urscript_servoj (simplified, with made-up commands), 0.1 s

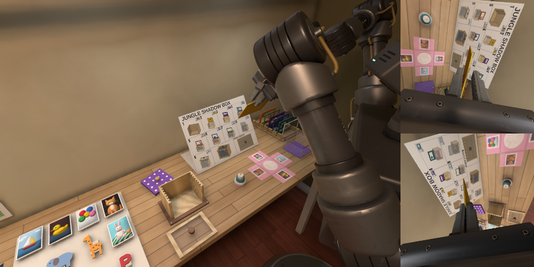R joints -16 145 61 139 -59 16 120, 426 -213 378, 58 8 -81, -79 33 -52, 1. L joints 142 -10 -94 92 -69 19 88, 455 -135 384, 48 -20 -85, 79 -33 52, 18. Torso joints 662. Base. Camera 202 577 721, 50 -67 -55, -82 -57 -5
right: servoj([-0.2794, 2.5350, 1.0643, 2.4217, -1.0217, 0.2767, 2.1025])
right: rq_move(252)
left: servoj([2.4816, -0.1787, -1.6430, 1.6030, -1.2006, 0.3305, 1.5324])
left: rq_move(212)
set_torso([0.662])
set_base([0.000, 0.000, 0.0000])

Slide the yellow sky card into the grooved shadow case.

right: servoj([-0.2791, 2.5329, 1.0631, 2.4218, -1.0213, 0.2769, 2.1006])
right: rq_move(254)
left: servoj([2.4815, -0.1809, -1.6436, 1.6006, -1.2007, 0.3310, 1.5317])
left: rq_move(254)
set_base([0.000, 0.000, 0.0002])
